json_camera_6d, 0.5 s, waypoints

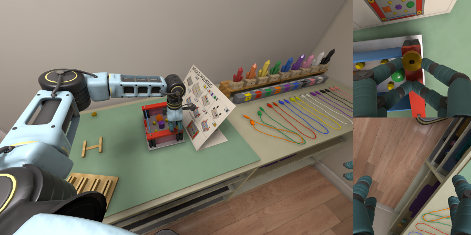R 474 158 307, 0 71 71, -76 -46 46, 112, tips 19 -66 131, 19 66 131, -19 66 131, -19 -66 131. L -10 47 643, -1 71 71, 17 70 -69, 21, tips 19 18 130, 19 -19 131, -19 -5 126, -19 5 126. Base. Head 27 45. Camera 604, 0 -71 -71
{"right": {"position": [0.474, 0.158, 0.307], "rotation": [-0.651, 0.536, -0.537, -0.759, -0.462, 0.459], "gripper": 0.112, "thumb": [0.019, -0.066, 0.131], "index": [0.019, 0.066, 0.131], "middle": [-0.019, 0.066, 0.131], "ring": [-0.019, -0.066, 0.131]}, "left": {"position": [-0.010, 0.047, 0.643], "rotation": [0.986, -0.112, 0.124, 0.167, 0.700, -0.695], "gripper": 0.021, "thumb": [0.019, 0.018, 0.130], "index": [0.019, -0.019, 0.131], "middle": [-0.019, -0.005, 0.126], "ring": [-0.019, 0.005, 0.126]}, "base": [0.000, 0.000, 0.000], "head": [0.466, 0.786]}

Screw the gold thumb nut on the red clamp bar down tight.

{"right": {"position": [0.474, 0.158, 0.307], "rotation": [-0.646, 0.538, -0.542, -0.764, -0.457, 0.456], "gripper": 0.112, "thumb": [0.019, -0.066, 0.131], "index": [0.019, 0.066, 0.131], "middle": [-0.019, 0.066, 0.131], "ring": [-0.019, -0.066, 0.131]}, "left": {"position": [-0.006, 0.039, 0.649], "rotation": [0.964, 0.184, -0.192, -0.266, 0.683, -0.681], "gripper": 0.006, "thumb": [0.019, -0.009, 0.118], "index": [0.020, 0.020, 0.108], "middle": [-0.019, 0.018, 0.111], "ring": [-0.019, -0.017, 0.111]}, "base": [0.000, 0.000, 0.000], "head": [0.466, 0.786]}
